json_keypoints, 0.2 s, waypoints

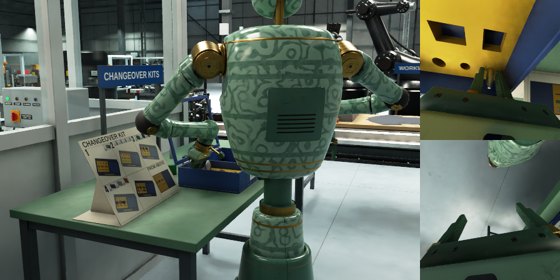R 303 -278 104, 0 0 -100, 0 100 0, 110. L 337 266 47, 21 31 -93, -80 60 2, 25. Base. Camera -1402 441 504, 97 -14 -17, -14 -99 -1
{"right": {"points": [303.5, -277.9, 224.0, 303.3, -342.8, 104.0, 303.4, -212.8, 104.1]}, "left": {"points": [311.6, 229.0, 158.2, 319.0, 279.5, 47.3, 355.0, 252.8, 46.6]}, "base": [0.0, 0.0, 0.000]}

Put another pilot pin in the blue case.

{"right": {"points": [303.5, -277.9, 224.0, 303.4, -342.9, 103.9, 303.4, -212.9, 104.0]}, "left": {"points": [310.8, 229.7, 159.1, 319.6, 279.2, 48.0, 353.7, 253.3, 47.5]}, "base": [0.2, 0.2, -0.001]}
